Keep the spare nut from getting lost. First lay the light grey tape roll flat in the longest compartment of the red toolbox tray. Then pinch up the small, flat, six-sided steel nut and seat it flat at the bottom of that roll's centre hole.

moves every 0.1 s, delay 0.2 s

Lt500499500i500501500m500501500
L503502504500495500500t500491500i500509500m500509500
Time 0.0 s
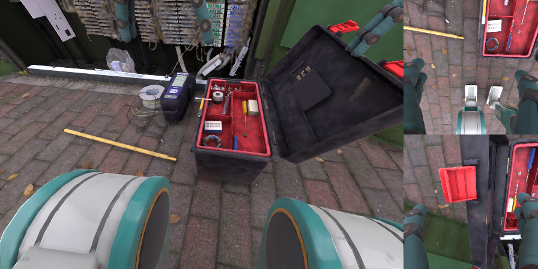C550 R591523323500600500401500516126t500425646i512574647m488574647e637474266 L485518327500600499599500484126t500575645i512426647m488426647e411469333

L506506511500488500500t500488500i500512500m500512500
L511511519501479500500t500489500i500511500m500511500
L516515525502471499500t500491500i500511500m500511500
L518517529501466499500t500493500i500511500m500511500
L519518531501464499500t500494500i500511500m500511500
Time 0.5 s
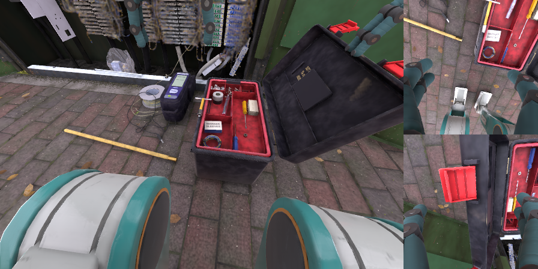C550 R591523323500600500401500516126t500425646i512574647m488574647e637474266 L489521333500600500600500507108t500563646i512438647m488438647e413471334

L519519532502463498500t500494500i500511500m500511500
L520519533502463498500t500494500i500511500m500511500
L520518533502463498500t500493500i500511500m500511500
L520518532502463498500t500492500i500511500m500511500
L519518531502463497500t500491500i500510500m500510500e522509502
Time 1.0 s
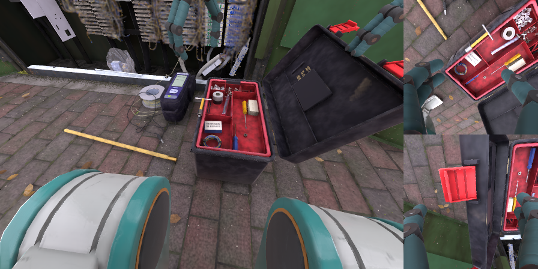C550 R591523323500600500401500516126t500425646i512574647m488574647e637473266 L500532350501600502573498568082t500553646i512455647m488455647e424478336

L519519531501463497500t500491500i500505500m500505500
L518521531501464497500t500491500i500504500m500504500
L518524529501463497500t500491500
L516527526501463497500t500497499i500505499m500505499
L514531524502463497500t500486497i500513497m500513497
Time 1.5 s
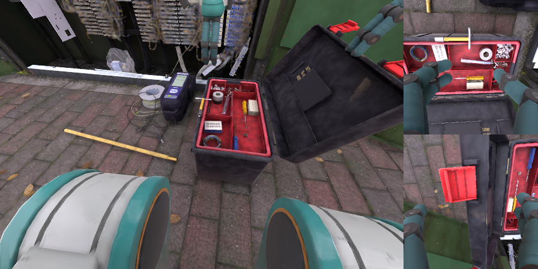C550 R591523323500600500401500516126t500425646i512574647m488574647e637473266 L510542367503600505513495599059t500541646i512465647m488465647e437484337

L512535520502464496500t500496499i500503499m500503499
L510537516501464496500t500487498i500507499m500507499
L507538511501468496500t500503501i500493501m500493501
L505537507501474497500t500504501i500494501m500494501
L503533505501484498500
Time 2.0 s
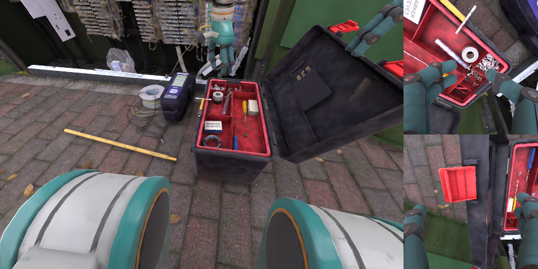C550 R591523323500600500401500516126t500425646i512574647m488574647e637473266 L517560378504600508447495584039t500529644i512473645m488473645e451492334

L501529502
L500522501
L500516500500500500500
L500510500
hold
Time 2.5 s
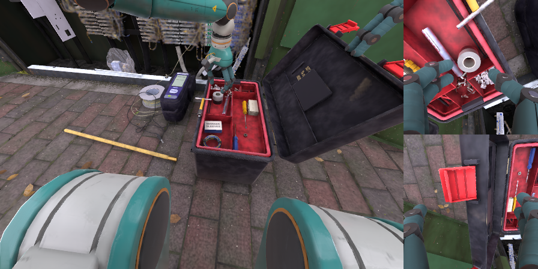C550 R591523323500600500401500516126t500425646i512574647m488574647e637474266 L518576380504599510431496572050t500534645i512467646m488467646e458499329

hold
L500500500
L501504500500499500500
L502509500500498500500
L503511500500498500500
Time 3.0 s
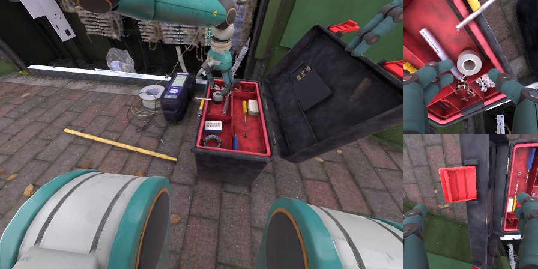C550 R591523323500600500401500516126t500425646i512574647m488574647e637474266 L518578380504599509431496572051t500534645i512467646m488467646e460499329

L503511500
L501511501501499500500
L501511500
L500511500
L500509500
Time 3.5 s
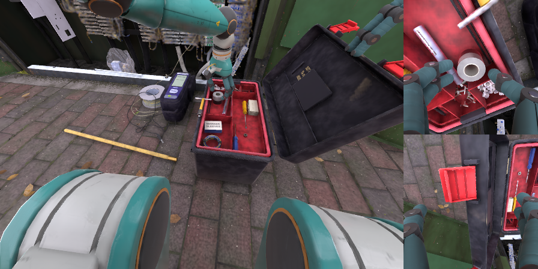C550 R591523323500600500401500516126t500425646i512574647m488574647e637474266 L519584380504599510429496570051t500534645i512467646m488467646e464500327

hold
L500501500
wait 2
Lt500492500i500508500m500508500
Lt500498500i500501500m500501500
Lt500495499i500504500m500504500
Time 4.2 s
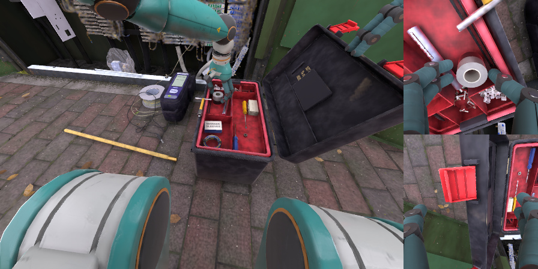C550 R591523323500600500401500516126t500425646i512574647m488574647e637474266 L519587380504599510429496570050t500534645i512467646m488467646e467501326

Lt500495500i500505500m500505500
Lt500495500i500505500m500505500
Li500505500m500504500
Lt500499500i500501500m500501500
Lt500495498i500504499m500503499
Lt500491497i500506498m500506498
Lt500490497i500507498m500507498
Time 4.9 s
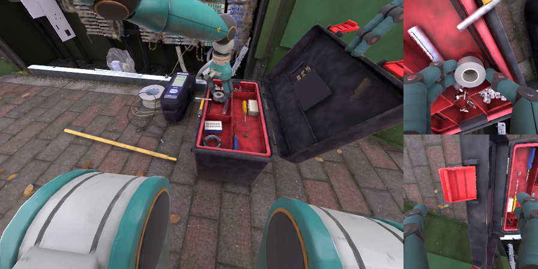C550 R591523323500600500401500516126t500425646i512574647m488574647e637473266 L519587380504599510429496570038t500528646i512473647m488473647e467501326

L500496500i500508498m500507498
L500488500
L501481499499504500500
L504479496499511500500m500507499
L507482492499516500500
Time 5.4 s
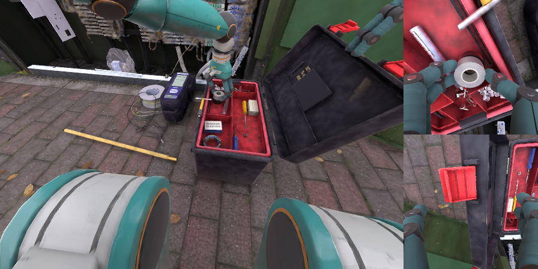C550 R591523323500600500401500516126t500425646i512574647m488574647e637473265 L519584380504599510429496570036t500527645i512473646m488474646e465501326

L510489486499517500500
L512495483499517500500
L513498481500518501500
L514499481500518500500
L514500481499517500500
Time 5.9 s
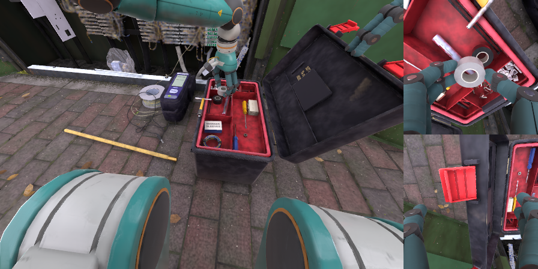C550 R591523323500600500401500516126t500425646i512574647m488574647e637473266 L523577374506600507450497586036t500527645i512473646m488474646e460499328

L513501482499517500500
L514500482500517500500
L514500481500517500500
L514500481500517500500
L513503482500517499500
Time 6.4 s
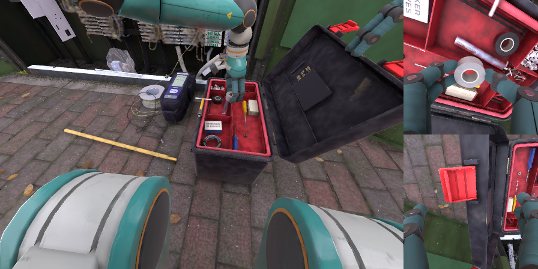C550 R591523323500600500401500516126t500425646i512574647m488574647e637474266 L531577364508600505480497598036t500527645i512473646m488474646e461500328

L512507483500517499500
L509513487500515500500
L505518493500512500500
L502518497500507499500
L501515499
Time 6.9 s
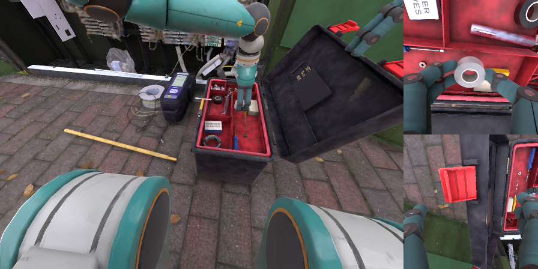C550 R591523323500600500401500516126t500425646i512574647m488574647e637474266 L537580355510599502511496599036t500527645i512473646m488474646e465502326

L500510500
hold
hold
L500500500
hold
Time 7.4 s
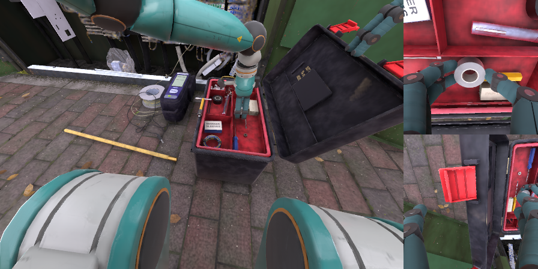C550 R591523323500600500401500516126t500425646i512574647m488574647e637474266 L538586354511599502518496598036t500527645i512473646m488474646e467504323

L499501500
L499503500500501501500
L499505500
L500506500
L499506500501500500500
L499505500
L499505500
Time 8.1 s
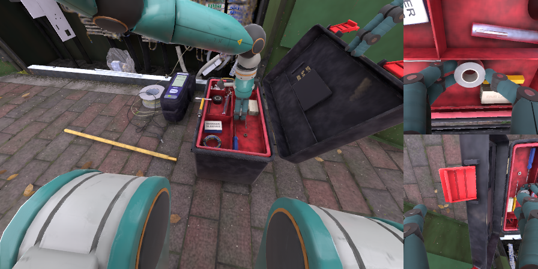C550 R591523323500600500401500516126t500425646i512574647m488574647e637473266 L537588354510599502518496598036t500527645i512473646m488474646e468504323

L500506500
L500506500
L501505500
L500500500
L500499500
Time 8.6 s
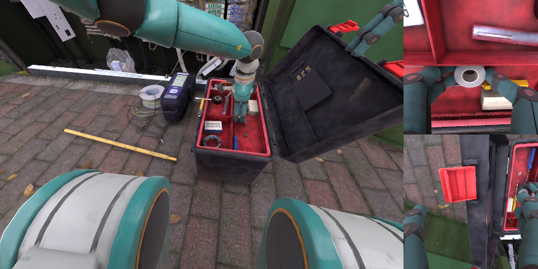C550 R591523323500600500401500516126t500425646i512574647m488574647e637473266 L537591354510599502518496598036t500527645i512474646m488474646e469505322

hold
hold
hold
hold
hold
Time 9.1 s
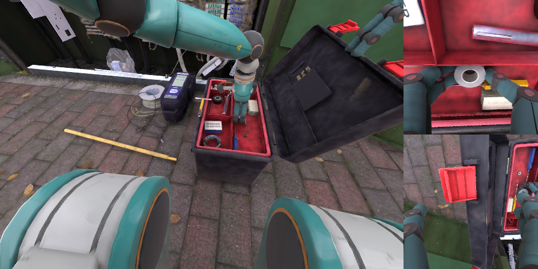C550 R591523323500600500401500516126t500425646i512574647m488574647e637474266 L537591354510599503518496598036t500527645i512473646m488474646e469505322

Lt500492498i500506499m500506498
Lt500497499i500503499m500503499
Lt500501500i500499500m500499500
Lt500502500i500498500m500498500
Lt500503500i500497500m500497500
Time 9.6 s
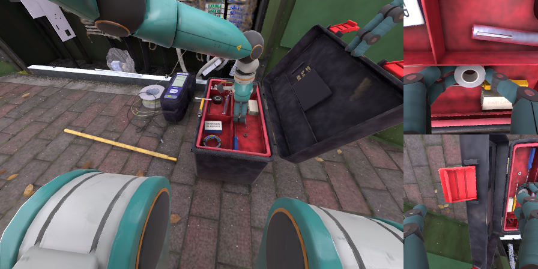C550 R591523323500600500401500516126t500425646i512574647m488574647e637474266 L537591354510599503518496598037t500527645i512473646m488474646e469505322

hold
Li500498500
L500494500m500499500
L500486500
L500479501m500499500
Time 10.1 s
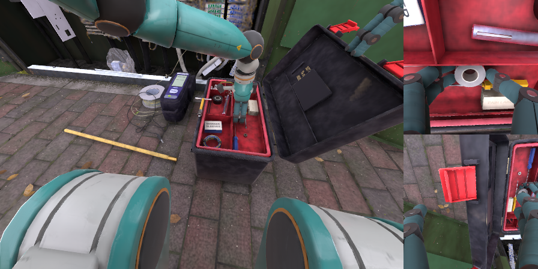C550 R591523323500600500401500516126t500425646i512574647m488574647e637474266 L537591354510599503518496598043t500531645i512471646m488471646e469505322

L500476500t500501500
L501477500m500499500
L500481500
L500488500
Li500499500
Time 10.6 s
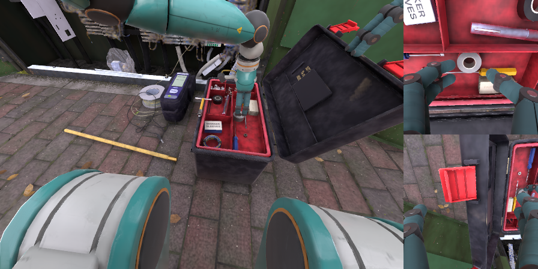C550 R591523323500600500401500516126t500425646i512574647m488574647e637473266 L537580354510599503518495598045t500531645i512470646m488470646e464502326

hold
hold
Lt500502501i500498501m500498501
Lt500510504i500490503m500490503
Lt500524504i500478503m500475503
Lt500535501i500464501m500468501
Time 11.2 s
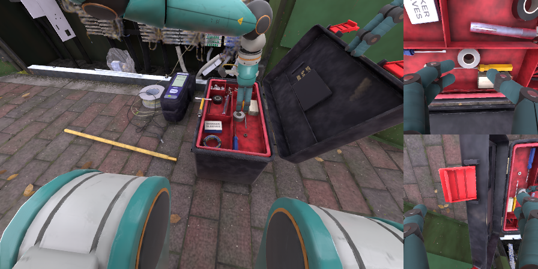C550 R591523323500600500401500516126t500425646i512574647m488574647e637474266 L537577354510599503518496598047t500533645i512468647m488468647e463501327

Lt500531498i500466498m500470498
Lt500520497m500477497
Lt500511497m500487497
hold
hold
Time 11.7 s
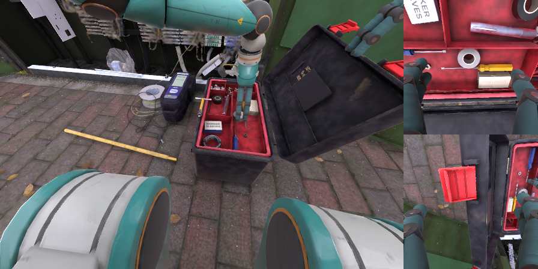C550 R591523323500600500401500516126t500425646i512574647m488574647e637474266 L537577354510599503518496598125t500571647i512428648m488429648e463501327

L500500495500498500500t500494500i500506500m500506500
L501500490499495501500t500488500i500511500m500512500
L501501487499494501500m500512500
L501501487499494501500t500491499i500510499m500511499
L500501487499493502500t500493499i500510499m500511499
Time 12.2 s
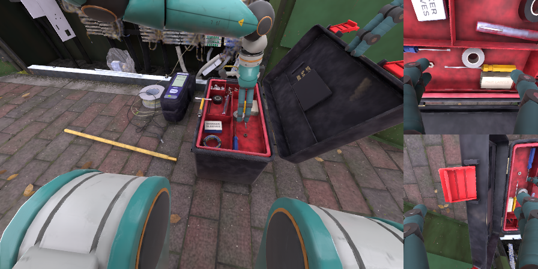C550 R591523323500600500401500516126t500425646i512574647m488574647e637474266 L537577352509600502514496599114t500566646i512435648m488435647e463502326

L501500487499493502500t500494500i500510500m500511500
L501500486499494502500t500494500i500511500m500512500
L501501486499494501500t500494500i500512499m500513496
L500501487499494501500t500493500i500511496m500512492
L500501487499494502500t500492500i500512490m500513486
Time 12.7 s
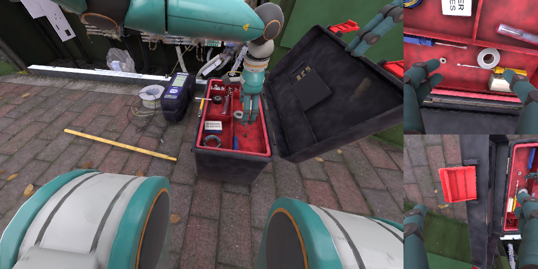C550 R591523323500600500401500516126t500425646i512574647m488574647e637474266 L538578344506600502502498600088t500556646i512450647m488452646e463504325

L501501487499494502500t500491499i500513485m500512488
L501501487499494501500t500491496i500511488m500511492
L501502487499494501500t500491492i500510493m500510497
L501504487499493502500t500490488i500510497m500509498
L501506488500493502500t500488487i500511499m500512499
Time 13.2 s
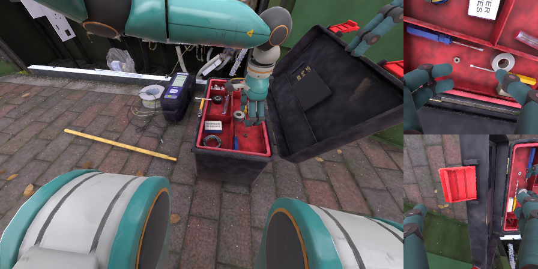C550 R591523323500600500401500516126t500425646i512574647m488574647e637474266 L538578337504600501490500600056t500543644i512469632m488471632e463506323

L500508490500494502500t500490491i500511499m500506499
L500510491499496501500t500492496i500505500m500505500
L500511493t500494499i500505500m500503500
L500512496t500495500
L500513498t500492500i500502500
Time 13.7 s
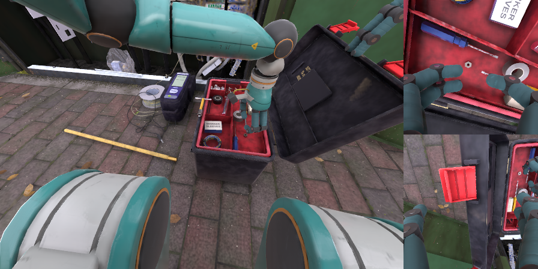C550 R591523323500600500401500516126t500425646i512574647m488574647e637473266 L538582331501600499480501598029t500528630i512482630m488482630e465509320

L500513499
L500513499t500494500
L500512500t500498500
L500510500t500498498i500503499m500503499
L500505500t500498500i500501500m500500501
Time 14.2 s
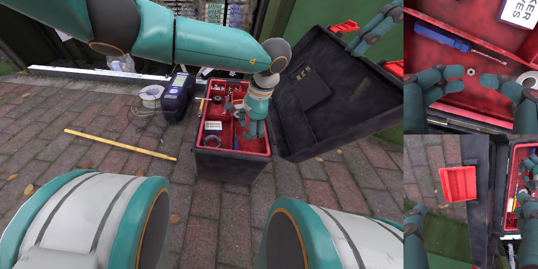C550 R591523323500600500401500516126t500425646i512574647m488574647e637474266 L538589330501600499480501598018t500519630i512484630m488484630e466511318

Lt500497499i500502499m500502499
L500500500t500499501i500499501m500499501
Lm500499500
L500500500500499500500
L500502500501496501500i500499500
L500505500501494501500
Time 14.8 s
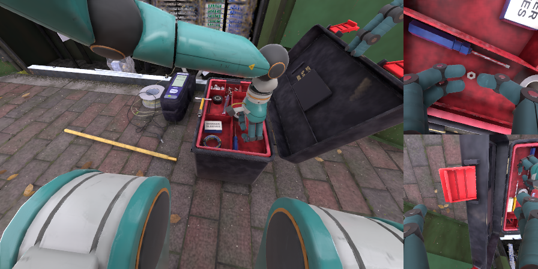C550 R591523323500600500401500516126t500425646i512574647m488574647e637474266 L538591330501600499480501598015t500517630i512485631m488485631e467512317

L500506500500494500500
L501505500500495500500
L501505500
L500505500
L499506500
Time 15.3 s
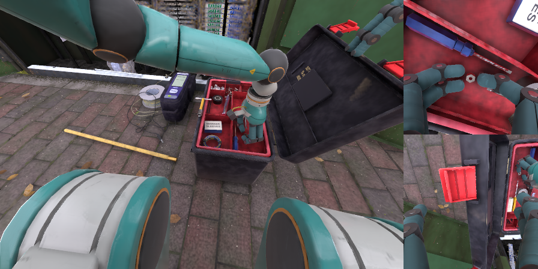C550 R591523323500600500401500516126t500425646i512574647m488574647e637474266 L538594330500600500471500596016t500517630i512484631m488484631e468513315

L500506500
L500506500
L500500500
hold
hold
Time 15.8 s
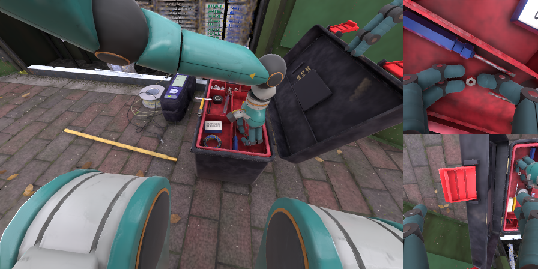C550 R590523322500600500401500516126t500425646i512574647m488574647e637473264 L538596329500600500471500596015t500517629i512485630m488485630e469513313

hold
hold
hold
hold
hold
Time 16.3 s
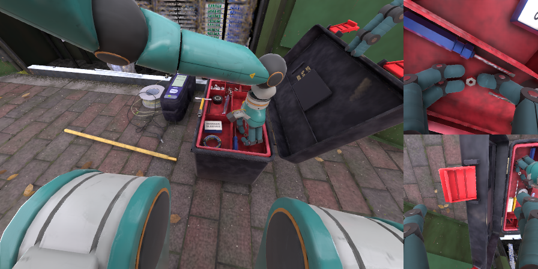C550 R591523323500600500401500516126t500425646i512574647m488574647e637474266 L538596330500600500471500596016t500517630i512484630m488484630e469513314

Lt500495500i500505500m500505500
L500501500
Lt500495500
Lt500496500i500505500m500505500
L500502500t500502500i500505500m500500501
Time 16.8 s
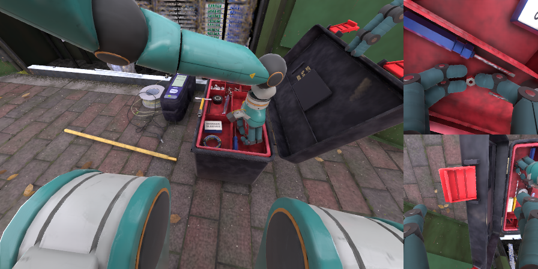C550 R591523323500600500401500516126t500425646i512574647m488574647e637474266 L538596330500600500471500596008t500513629i512488630m488488630e469513314

Lt500502500
Li500505500
L499501500t500498500i500500499m500501500
Lt500496498i500500499m500502499
Lm500503499
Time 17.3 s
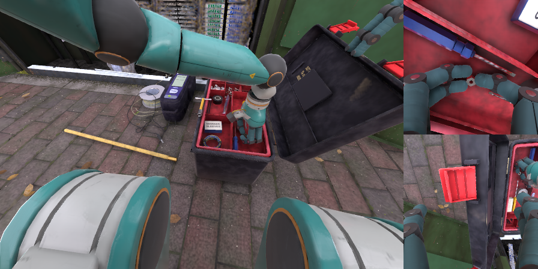C550 R591523323500600500401500516126t500425646i512574647m488574647e637474266 L538596330500600500471500596005t500514629i512494630m488489630e469513314

L500502500t500497499
hold
hold
L500497500
L500493500
